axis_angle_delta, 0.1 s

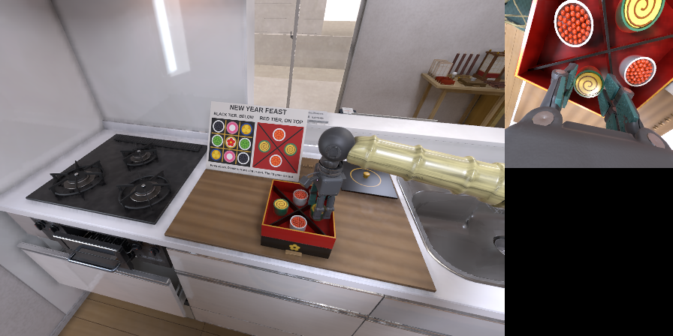R 641 -137 122, 0 0 -100, 99 17 0, 48. Base. Camera 136 10 652, 78 10 -61, 13 -99 0

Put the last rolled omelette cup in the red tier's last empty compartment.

position: 0.0 -0.1 -0.8; rotation: 0.29 -0.95 -0.03 0.1; gripper: 4.7
base: 0.0 0.0 0.0
